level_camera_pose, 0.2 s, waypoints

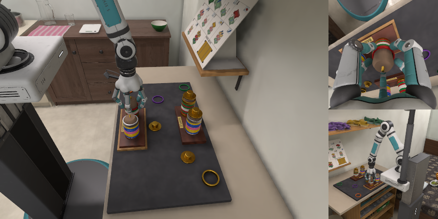R -126 530 619, 0 100 0, 96 0 27, 61, tips 0 -38 147, 37 -13 147, 23 32 147, -22 31 147, -36 -12 147. Base. Camera 1464, 2 67 74, 100 -3 0
R469633405500600500596500527061t500500500i500500500m500500500r500500500l500500500 B500500500

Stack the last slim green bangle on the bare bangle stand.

R468632405500600500596500527067t500497500i502500500m501502500r499502500l498500500
